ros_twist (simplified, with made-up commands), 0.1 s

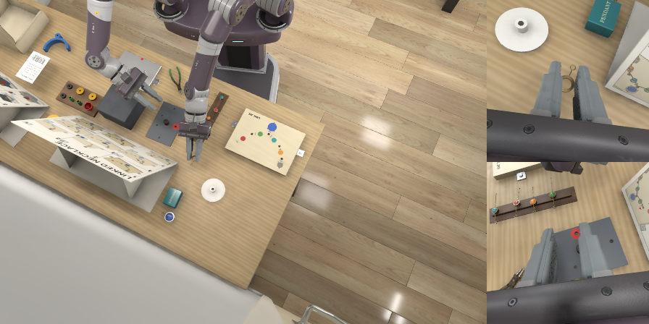R 455 -153 930, 28 71 -65, 93 -38 0, 27. L 598 -6 859, 76 0 -65, -1 -100 -1, 18. Base. Camera 977 290 2109, -29 -10 -95, -16 99 -5

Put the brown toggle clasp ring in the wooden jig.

right_twist: {linear: {x: -0.004, y: -0.006, z: 0.001}, angular: {x: 0.00, y: 0.00, z: 0.00}}
right_gripper: {position: 0.027}
left_twist: {linear: {x: -0.003, y: -0.006, z: 0.003}, angular: {x: 0.00, y: 0.00, z: 0.00}}
left_gripper: {position: 0.000}
cmd_vel: {linear: {x: 0.012, y: 0.046}, angular: {z: -0.03}}
